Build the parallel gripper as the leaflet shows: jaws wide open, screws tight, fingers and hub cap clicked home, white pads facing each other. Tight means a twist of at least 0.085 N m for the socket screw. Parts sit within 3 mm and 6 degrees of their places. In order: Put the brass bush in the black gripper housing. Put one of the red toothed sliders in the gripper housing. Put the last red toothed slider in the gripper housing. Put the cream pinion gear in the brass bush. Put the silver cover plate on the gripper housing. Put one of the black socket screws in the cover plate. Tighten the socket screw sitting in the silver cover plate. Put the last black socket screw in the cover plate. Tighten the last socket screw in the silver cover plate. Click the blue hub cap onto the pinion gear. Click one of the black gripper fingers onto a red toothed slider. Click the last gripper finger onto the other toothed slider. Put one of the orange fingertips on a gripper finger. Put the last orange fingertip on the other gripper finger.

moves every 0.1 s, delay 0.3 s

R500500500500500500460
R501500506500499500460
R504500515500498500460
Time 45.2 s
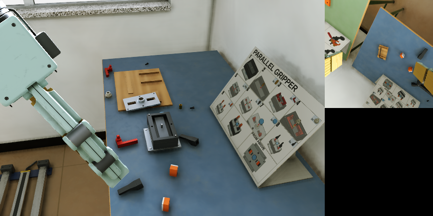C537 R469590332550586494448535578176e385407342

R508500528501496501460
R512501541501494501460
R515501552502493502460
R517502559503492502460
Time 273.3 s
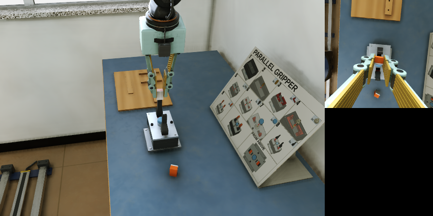C537 R495630446497599514599501517022e412478392

hold
hold
R500503501
R500506501
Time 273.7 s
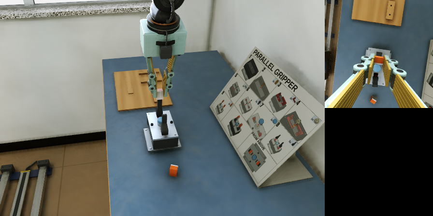C537 R495632448497599517598500519022e413479392

R500508500
R500508500
R500509500
R500510500500500499500
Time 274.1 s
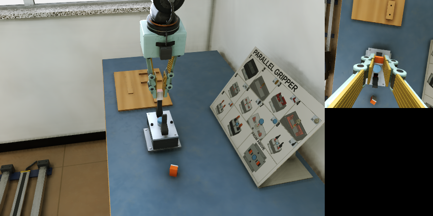C537 R495634448496599516598501519022e414480392

R500511500
R500511500
R500510500
R500507500
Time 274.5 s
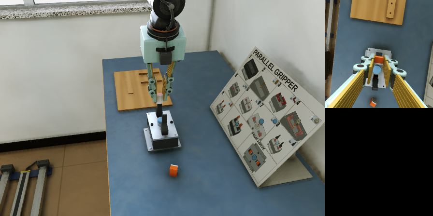C537 R495638448497599517598500519022e415481393

hold
hold
R500502500500501500510
R500502500500500500507
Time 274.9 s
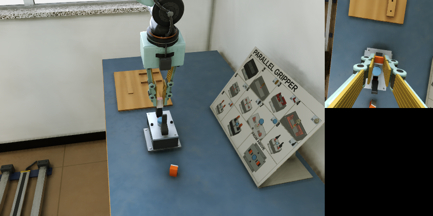C537 R495641448497599517598500519022e416482394

R500502500500500500500
hold
hold
hold
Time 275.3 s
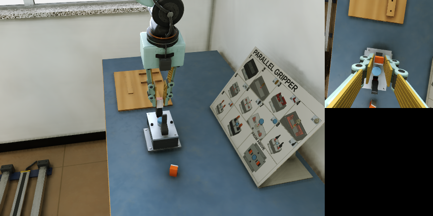C537 R495642448497599517598500519032e417482394

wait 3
R500492500
R500484498
R500479493500498499500
R502481487499496498504
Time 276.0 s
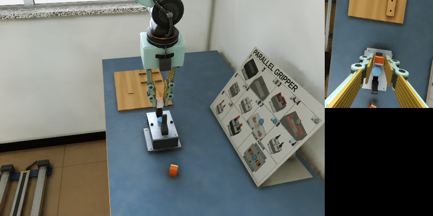C537 R495641448497599517598500518029e416482394

R503487472498490496500
R505496457496482493500
R506504447493475491500
R505508444491471489500
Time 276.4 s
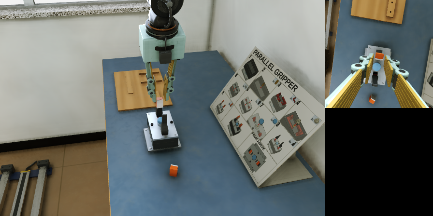C537 R496633443499599516597497523032e411477389

R506515444489468488500
R507520446487466488500
R508531454485468489500
R508539462485471491500
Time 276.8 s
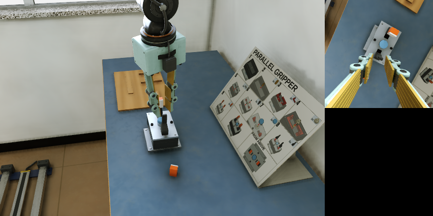C537 R498635420509599509579488560033e408472380

R508543475486476493500
R506540486489483495500
R504530495493490496500
R502518498495495498500
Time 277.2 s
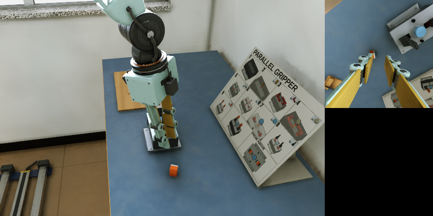C537 R502650401521598498541493591033e415476379

R501507500497498499500
hold
hold
hold
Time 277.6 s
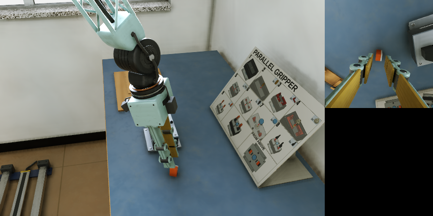C537 R503661398526596493527500596033e420481382

R501508499500499500500
R502515499
R503518499
R503515500
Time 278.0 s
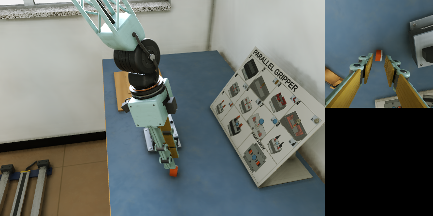C537 R504661398526596492526500596033e421482383

R502513500
R501510500
hold
R501501500
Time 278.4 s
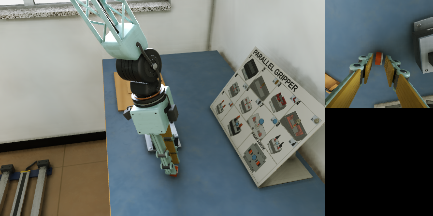C537 R505669398526596493526501597033e426486384

hold
hold
R500500500500500499467
hold
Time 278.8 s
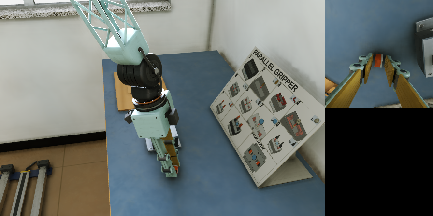C537 R505671398526596493526500597033e427487384

hold
hold
hold
hold
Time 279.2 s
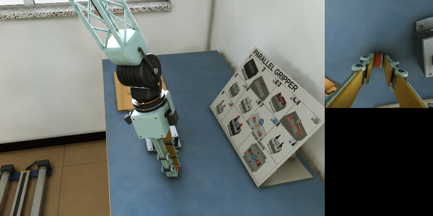C537 R505671398527596493526500597018e427487385

R500498500
R500492500
R499484500500499500500
R499473500500496501500
R499463502500494501500
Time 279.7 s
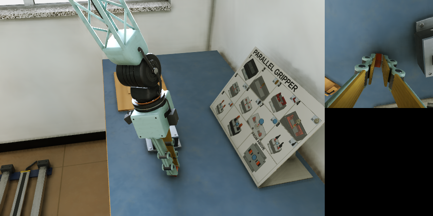C537 R505670398527596493526500597017e426486384

R498455506501491501500
R497450511500488501500
R495450519500486501500
R494455529500485501500
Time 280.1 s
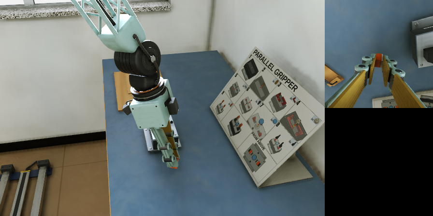C537 R505656399527596495519500598017e415477380

R491466539500485501500
R489476545501486501500
R490486544501489501500
R491493538501492500500
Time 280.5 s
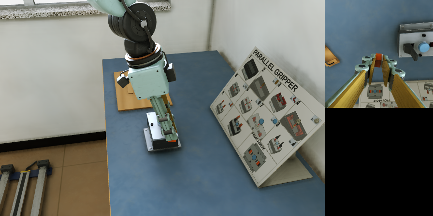C537 R502635409528596500497501600017e402468380

R494502525502495500500
R497507511
R499507503
R500503501501499500500
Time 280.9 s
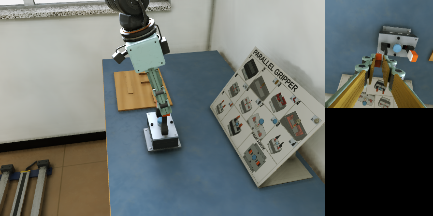C537 R498630426527596503483502598017e398468385

hold
hold
R500503500
R501506500500500501500
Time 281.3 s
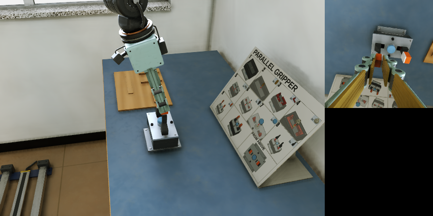C537 R497632428527596505481500598017e399468385

R501508500
R500508500
R499509500
R500510500
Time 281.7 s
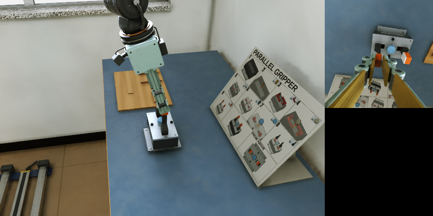C537 R498634428526596505481500598017e400469386

R500510500
R500510500
R500509500
R500508499
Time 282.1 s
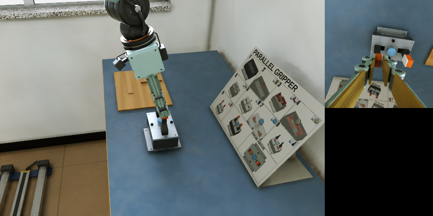C537 R498638428526596505481500598017e403471387

hold
hold
R500501500
R500501500500500500510
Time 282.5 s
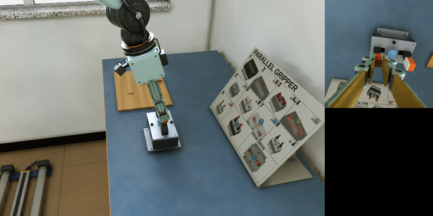C537 R498641428526596506481500598017e404472388

R500501500500500500508
hold
hold
hold
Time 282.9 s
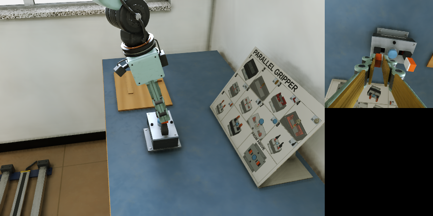C537 R498642428527596506481500598028e404472388

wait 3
R499492500
R497483500
R495475499
R494470499500500500540
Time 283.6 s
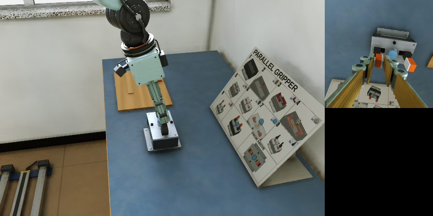C537 R498640428526596506481500598026e404472388

R489461498501499500540
R483453497503499500540
R472452495504499501540
R461458495503499501540
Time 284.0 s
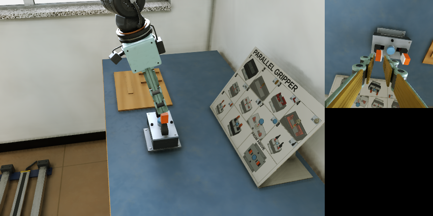C537 R495629427527596506481499598026e397467385

R456469495503499501540
R456481495503499502531
R468490496
R480494499
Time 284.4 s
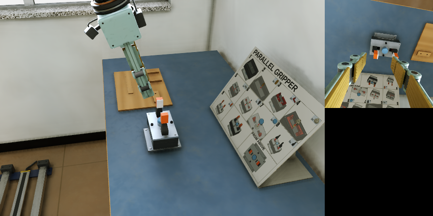C537 R478608425528595512479494598083e372454373

R491499500
hold
hold
hold
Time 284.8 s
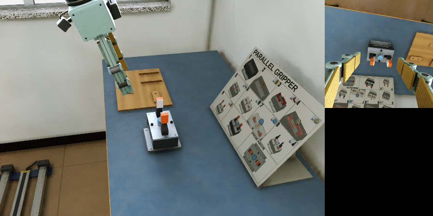C537 R468605424527595514479492597100e363451369

hold
hold
hold
hold
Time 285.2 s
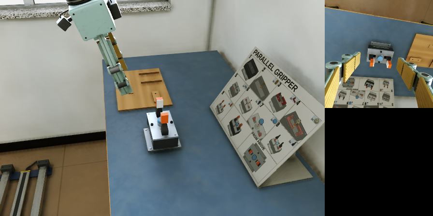C537 R468605424526596513479492597100e364451369

hold
hold
hold
hold
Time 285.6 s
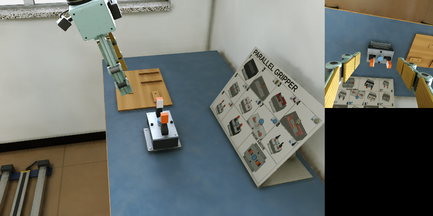C537 R468605424526596513479492597100e364451369

hold
hold
hold
hold
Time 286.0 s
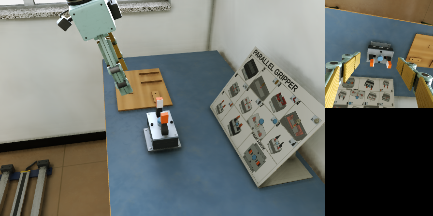C537 R468605424526596513479492597100e364451369

done
